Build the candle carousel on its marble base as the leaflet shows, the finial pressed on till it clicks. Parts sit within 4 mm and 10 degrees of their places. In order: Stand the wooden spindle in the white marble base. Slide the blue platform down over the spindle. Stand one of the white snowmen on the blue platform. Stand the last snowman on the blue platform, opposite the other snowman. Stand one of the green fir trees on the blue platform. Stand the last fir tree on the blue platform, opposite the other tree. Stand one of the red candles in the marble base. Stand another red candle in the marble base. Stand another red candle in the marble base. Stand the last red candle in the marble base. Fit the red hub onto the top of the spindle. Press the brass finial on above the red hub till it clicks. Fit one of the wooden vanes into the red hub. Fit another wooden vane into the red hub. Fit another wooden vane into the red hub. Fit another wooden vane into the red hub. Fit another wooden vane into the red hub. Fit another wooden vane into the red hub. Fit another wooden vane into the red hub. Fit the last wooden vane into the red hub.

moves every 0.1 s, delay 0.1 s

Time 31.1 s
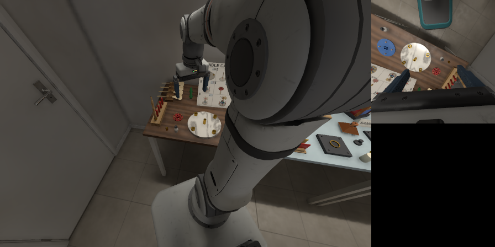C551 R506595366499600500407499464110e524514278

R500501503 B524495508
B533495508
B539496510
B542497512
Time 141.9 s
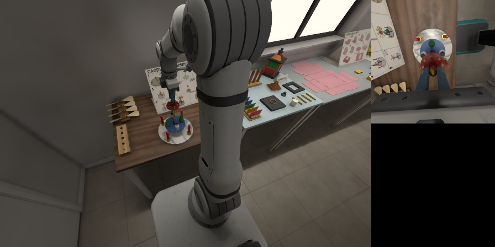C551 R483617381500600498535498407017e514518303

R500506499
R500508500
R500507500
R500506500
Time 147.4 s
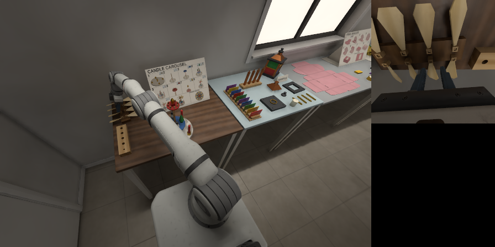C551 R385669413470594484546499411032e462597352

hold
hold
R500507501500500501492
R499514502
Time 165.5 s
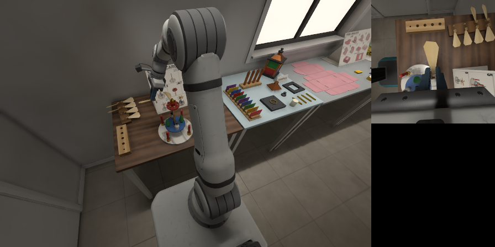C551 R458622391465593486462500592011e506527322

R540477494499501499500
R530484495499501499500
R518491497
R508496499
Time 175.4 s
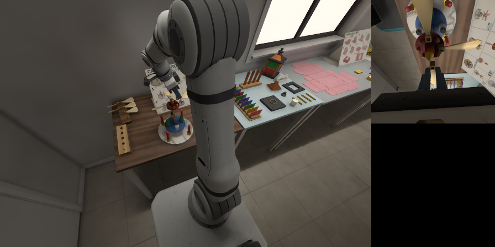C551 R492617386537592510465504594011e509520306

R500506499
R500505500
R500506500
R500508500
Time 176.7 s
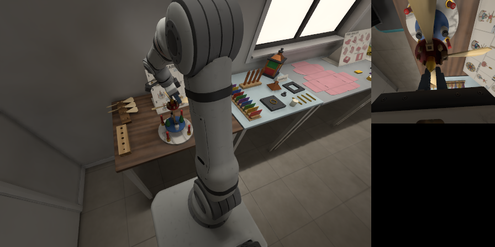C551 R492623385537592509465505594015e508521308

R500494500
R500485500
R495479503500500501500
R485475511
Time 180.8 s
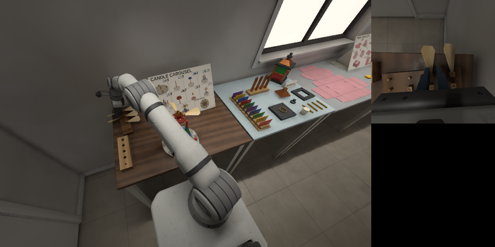C551 R387669403470594484454500589015e462581347

B522500500
B513500500
hold
hold
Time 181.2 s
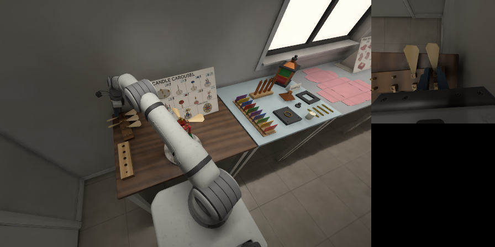C551 R387669403470594484454500589015e462581346

hold
hold
hold
hold
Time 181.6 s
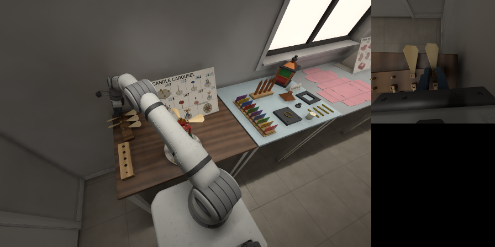C551 R387669403470594484454500589015e462581347

R499506500500500500509
R499512501500499500500
R499514501
R500510500
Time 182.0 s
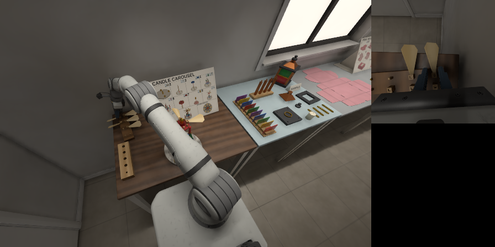C551 R386673403470594484453500588024e462583347

R500505499
R500502500
hold
hold
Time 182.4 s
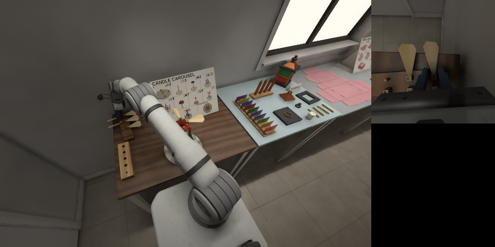C551 R386675403470594484453500589024e461585348

R500499499500500500484
hold
hold
hold
hold
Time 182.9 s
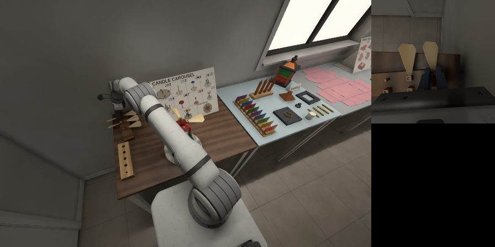C551 R386675403470594484453500589012e461585347

hold
R500499500500500500495
R500497500499500502500
R501494500499500504500
R501486500499500503500
R503478499
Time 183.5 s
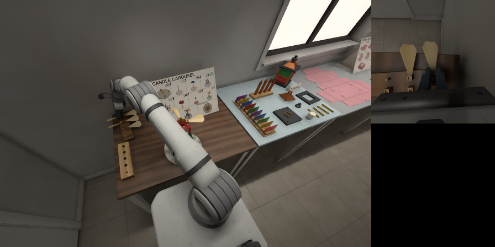C551 R386673403467593483454500589011e462584348

R517473491501496499500
R534472482501492498500
R545469477502488498500
R550468475502485497500
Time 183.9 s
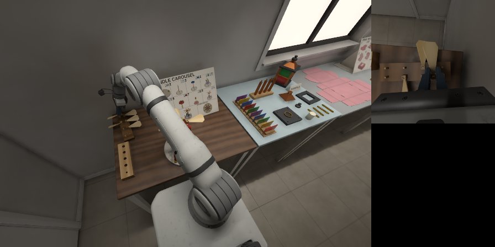C551 R396661398469593482447499585011e467570345

R551467475502483497500
R551466476501482497500
R551465478501483497500
R551463479500483497500
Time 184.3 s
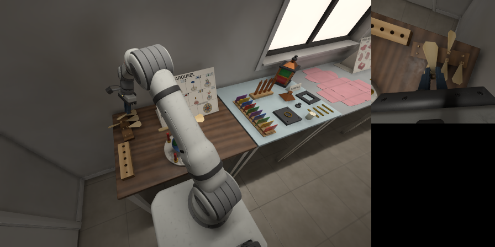C551 R418647388477595479428498569011e479549336

R551462480500483497500
R550462480500483497500
R550461481500482497500
R550461482499482498500
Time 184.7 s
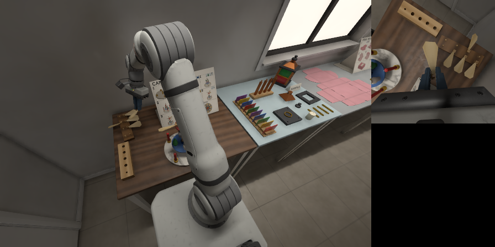C551 R439631379486596475413500549011e492534326

R550461483498482498500
R551462482498482498500
R552464481498482498500
R554467480498481498500
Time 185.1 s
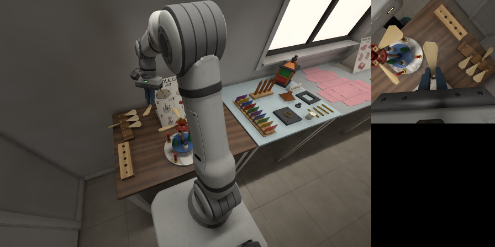C551 R461615372494596471403501524011e504524314

R556474477497481498500
R557482474496480498500
R556494470495480499500
R553504468495480499500
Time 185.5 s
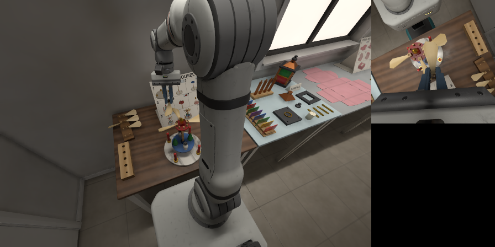C551 R485605362504595468400503495011e514518301

R546512470495482499500
R537515474496484499500
R525515482497488499500
R515512489497491499500
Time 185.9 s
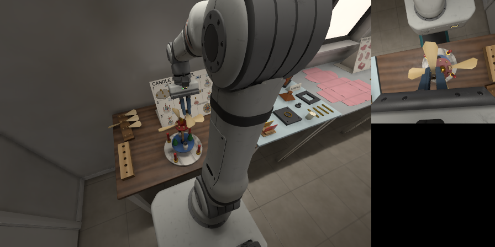C551 R503610350513593465404502470011e520515291

R507506496498495500500
hold
hold
R500500500
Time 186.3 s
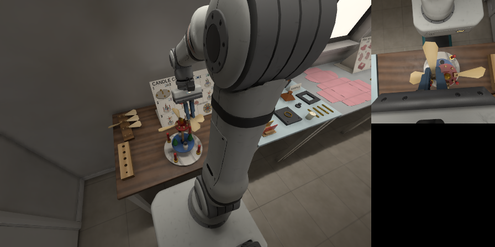C551 R506613348516592463406502465011e520515290

R499500499
R494502493
R488504486501501500500
R486507483
R487508484501501501500
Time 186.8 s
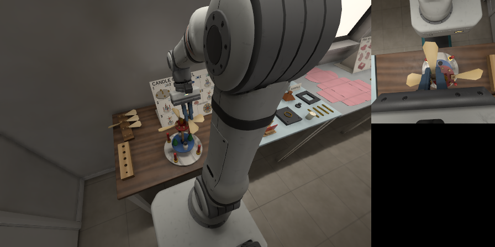C551 R503614345515592464406502465011e520515288

R491509490
R496509495
R499507499
R500505500
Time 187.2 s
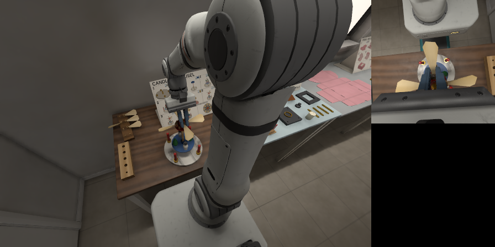C551 R500618340514592465406502466011e520514287

R500505500
R500506500
R500508500
R500509500
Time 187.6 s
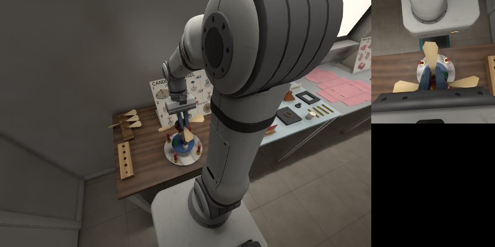C551 R499620340514592465406502466011e520515288

R500506500
hold
hold
R500500500500500500510
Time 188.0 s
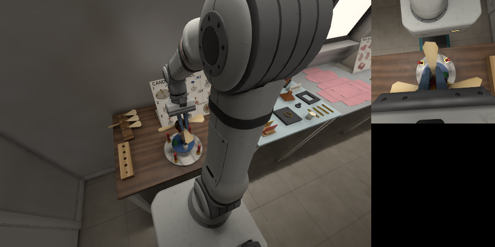C551 R499623340514592465406502466011e519515290

R500500500500500500504
hold
hold
R500498500
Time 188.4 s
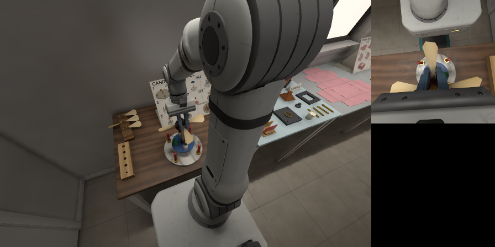C551 R500623340514592465406502466015e519515290

R500490500
R497483500500498500500
R483483498501492502500
R466488498503484504500
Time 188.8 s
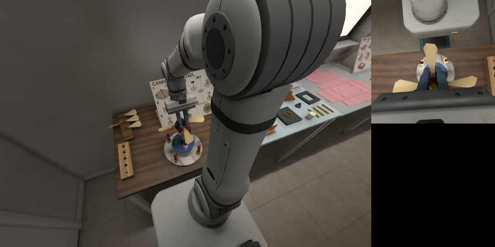C551 R498618340515593465407501464015e520515288

R452494500503479505500
R444501505503478505500
R442509515502478504500
R445515523502478503500
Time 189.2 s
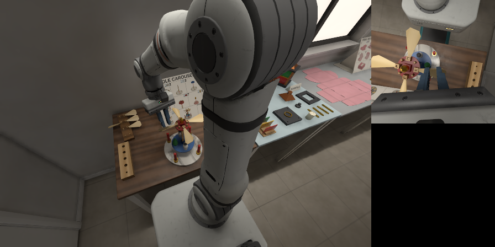C551 R477616341518595475422498437015e516515288

R450520530502478503500
R455524535502479503500
R460527539502479503500
R462529542502480502500
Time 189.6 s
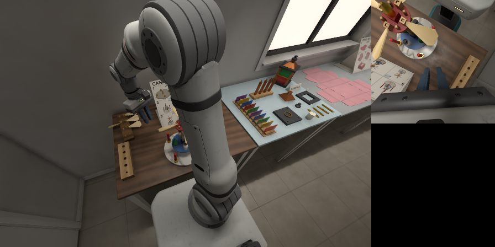C551 R456625354522596484447498416015e500520302

R464529543502480501500
R464529543502480501500
R465530543502480500500
R464530543502480500500
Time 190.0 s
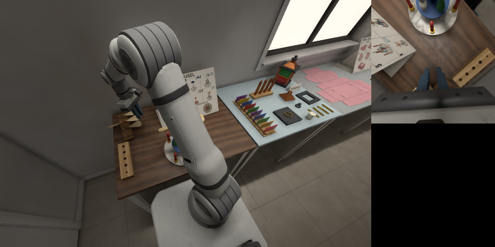C551 R440637371524597493474499403015e485532317

R463530542502481500500
R463529541501481499500
R462529540501481498500
R460530539501481498500
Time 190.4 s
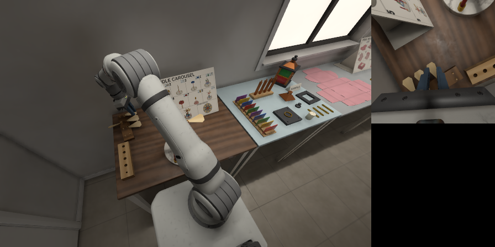C551 R424649389527596501503501400015e470549329

R459530537501480497500
R460528534501481497500
R465526529501483497500
R471523523501485498500
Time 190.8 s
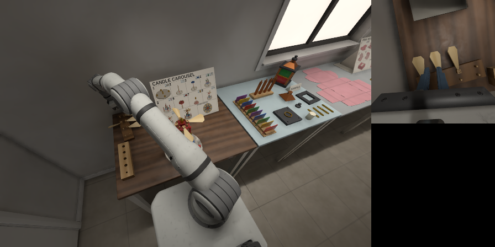C551 R406661403529595510531500405015e457574337

R480518516501488498500
R489514509501492498500
R495508504501496499500
R499502502
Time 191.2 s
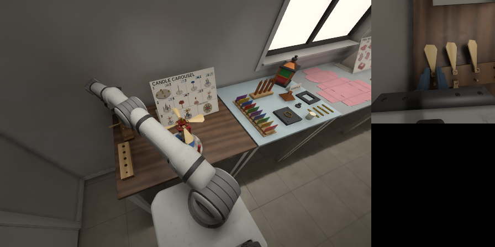C551 R398669409530594515545500411015e450596340

hold
hold
hold
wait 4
R500507500500499500509
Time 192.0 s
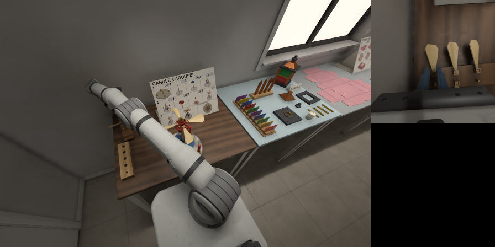C551 R398669409530594516546500411015e450597340

R500514499
R500516499499499500500
R500511500
R500506500
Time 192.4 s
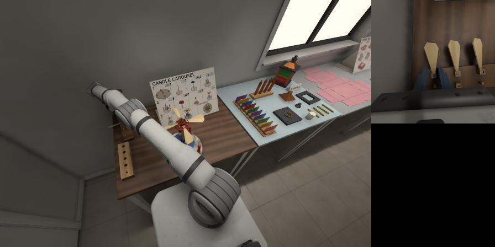C551 R398673409530594516547500412024e450599340

hold
hold
hold
R500499500500500500484
hold
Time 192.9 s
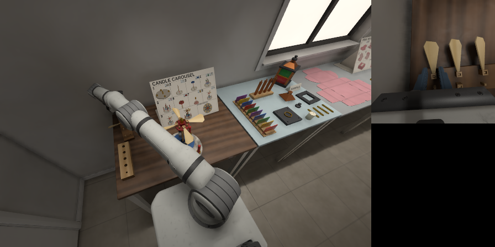C551 R398675409530594515547500412024e450601341

hold
R501500500
hold
hold
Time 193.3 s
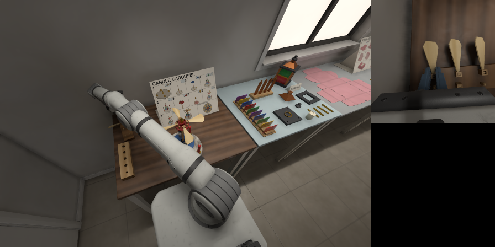C551 R398675409530594515547500412011e450600341

R500500500501500500495
R500497500501500498500
R500493500502500497500
R500487499
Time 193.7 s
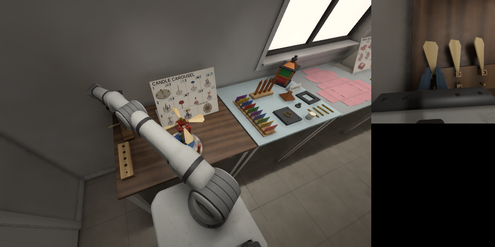C551 R398674409531593516547500412011e449601340

R501479498
R508477494500498500500
R516479488499495500500
R521479484499494500500
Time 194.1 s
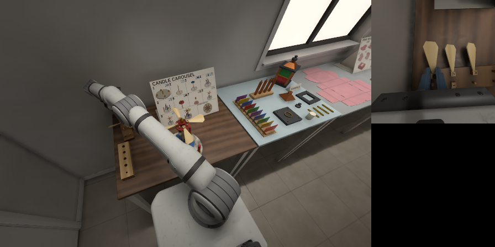C551 R401666408532593518549500413011e450592339

R528475479499493500500
R537470474499492500500
R543465470499491500500
R545464470499491500500
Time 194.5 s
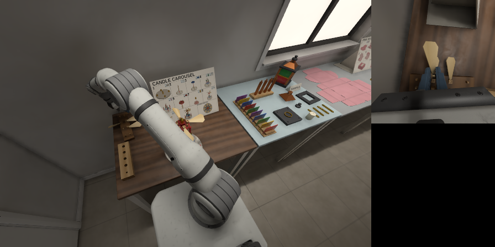C551 R414655398529593521559500419011e459564332

R544464471498492500500
R544464472498492499500
R545463473499491499500
R545463474499491499500
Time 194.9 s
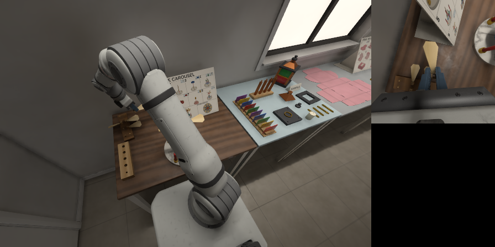C551 R433639386526594524569500428011e475539320

R546464474499491499500
R547465475499491499500
R548467475499491499500
R550470475500491499500
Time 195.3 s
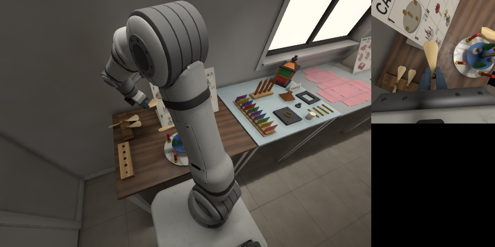C551 R453624375522594527579499438011e495523305

R551475474500491499500
R552479473499491499500
R549485474499491499500
R545492475500492498500
